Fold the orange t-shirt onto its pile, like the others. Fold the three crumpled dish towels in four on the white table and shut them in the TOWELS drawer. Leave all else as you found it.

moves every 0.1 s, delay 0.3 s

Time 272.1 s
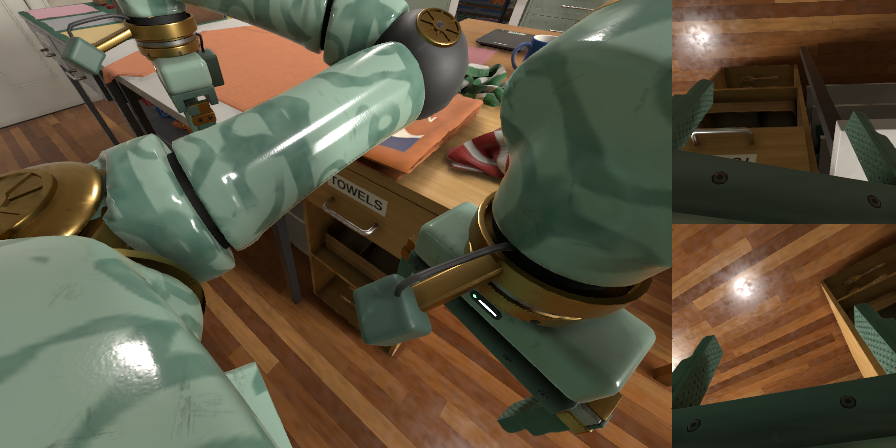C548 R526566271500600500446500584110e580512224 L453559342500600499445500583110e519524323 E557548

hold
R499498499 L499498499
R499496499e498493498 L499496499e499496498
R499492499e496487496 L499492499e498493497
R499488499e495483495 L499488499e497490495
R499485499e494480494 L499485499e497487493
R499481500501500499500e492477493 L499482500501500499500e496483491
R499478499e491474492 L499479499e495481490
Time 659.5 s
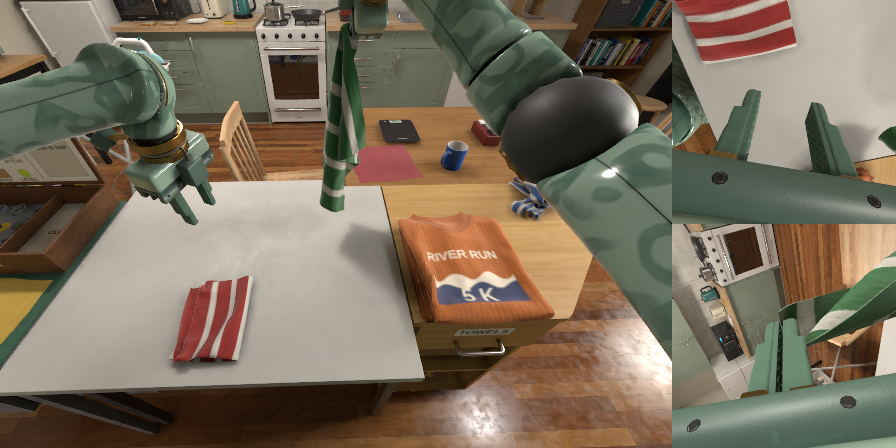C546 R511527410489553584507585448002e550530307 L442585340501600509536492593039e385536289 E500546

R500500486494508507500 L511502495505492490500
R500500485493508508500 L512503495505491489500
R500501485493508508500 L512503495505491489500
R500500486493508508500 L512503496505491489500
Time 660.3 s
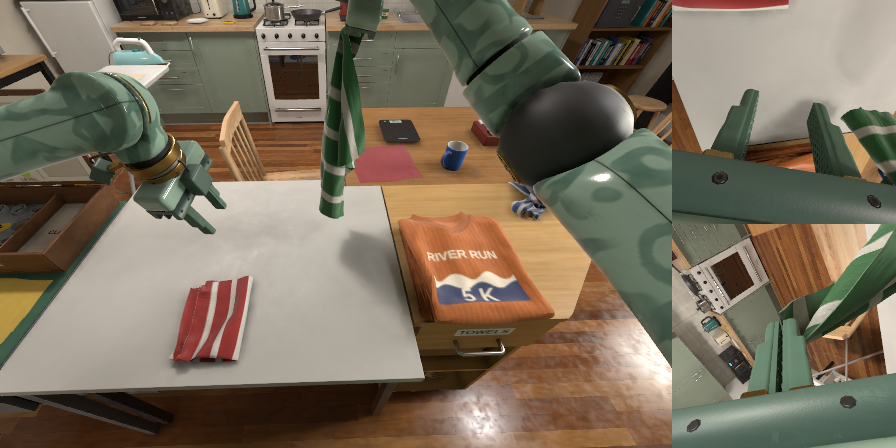C546 R511528401493562578484576438002e550531308 L449587337520596520515476596042e380541283 E500546

R500501488494508508500 L513502497505491489500
R499500488494509508500 L512502497505491489500
R500499488493509508500 L512502498505492489503
R500499488493508508500 L513502498505492489500
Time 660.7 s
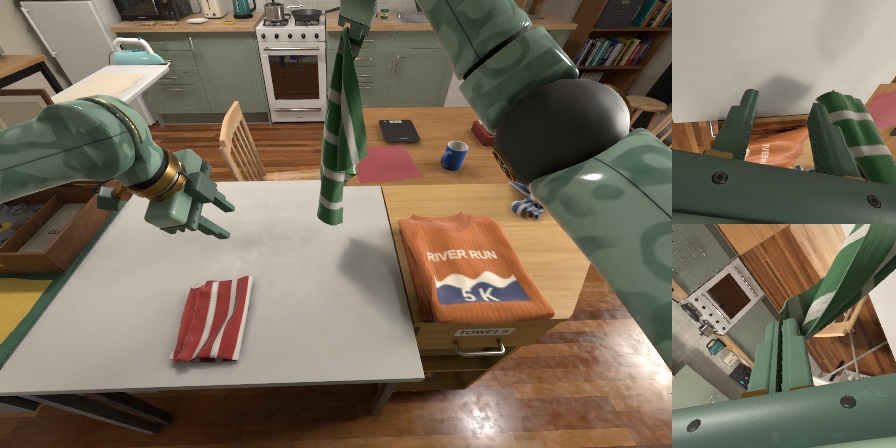C546 R510528396494569572467567434002e549530307 L454588335531590530498469595042e377544279 E500546

R500500489493508508500 L513502498505491489500
R500501490493508508500 L513502499505491490500
R500500491493508508500 L513501499506491490500
R500499491493508508500 L513501499506491489500
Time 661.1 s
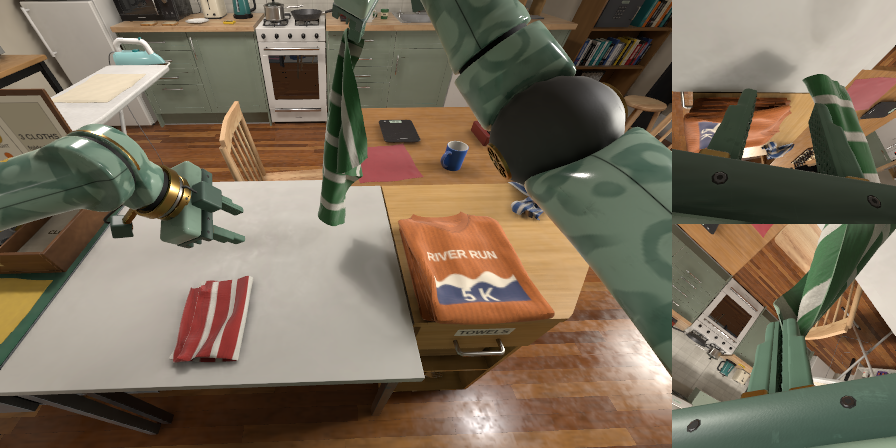C546 R510528391495574567451556433002e547530307 L460589335540582541481464591045e375548276 E500546

R500499492493509508500 L513501499505491489500
R500499492494509508500 L513501499505492489500
R499500492494509509500 L514501499505492489500
R499500492494510509500 L514501500506491489500
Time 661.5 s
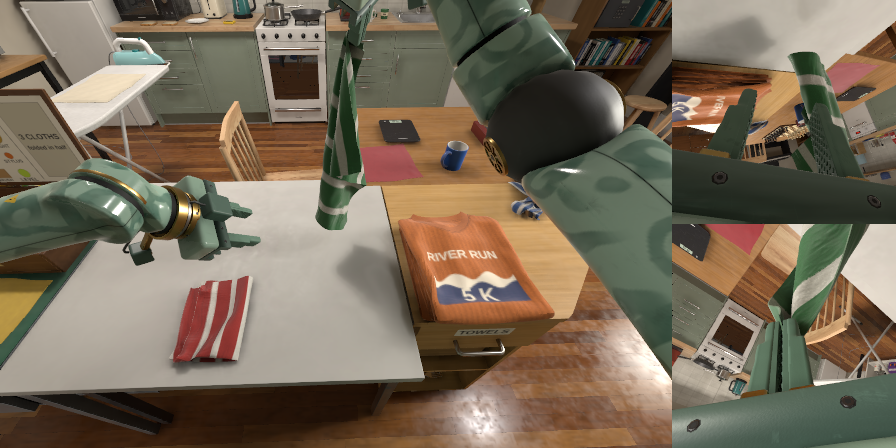C546 R510528387493580560437543435002e546528306 L465589334546572552463462585045e374553274 E500546

R499499493494510509500 L513500501506491490503
R499499493494510509500 L514500500505491489500
R500499493494510509500 L514500500505491489500
R500500493495509509500 L514501501506491489500
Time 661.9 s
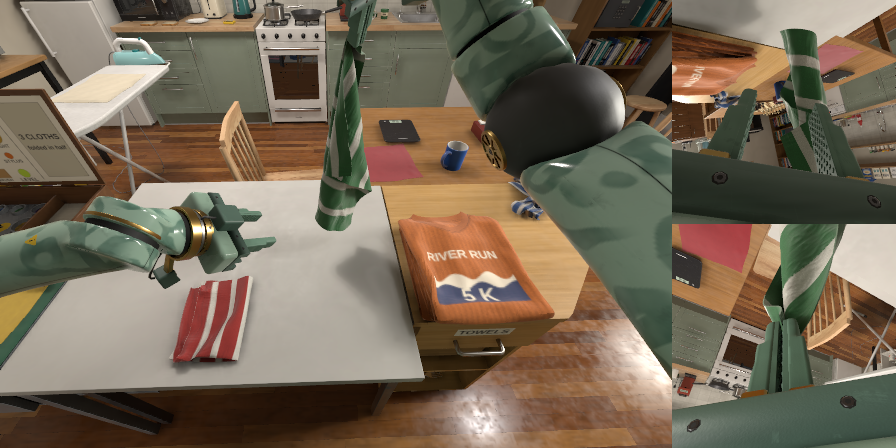C546 R510528384490584554424528441002e545527306 L471590334549560563446464576045e376559273 E500546

R499500493495509510500 L514501501506492489500
R499500494494510510500 L514500501505492490500
R499499494494510509500 L514500501505491490500
R499499494494510509500 L514500502506491489500
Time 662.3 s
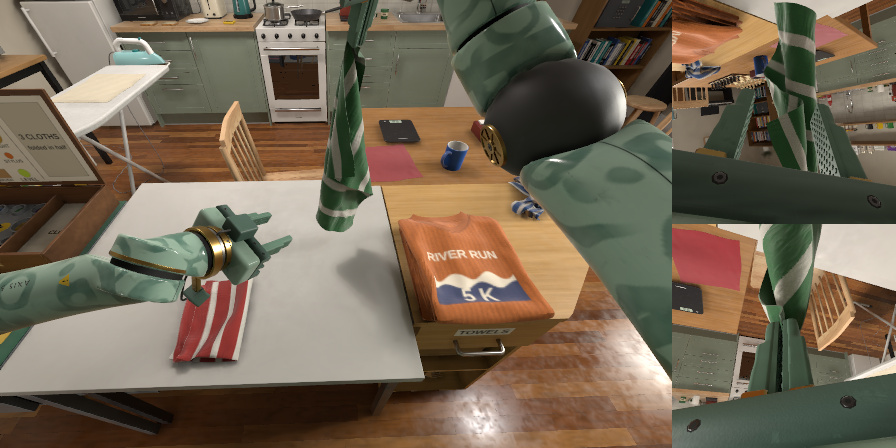C546 R509528381486586549414513451002e544527306 L476590335549548573431469566048e380569274 E500546

R499499494494510509500 L514500502506491489500
R498499495494509509500 L514500502505491489500
R498499495495509509500 L514500502505491489500e524527499
R499499495495510509500 L515500503506491490500
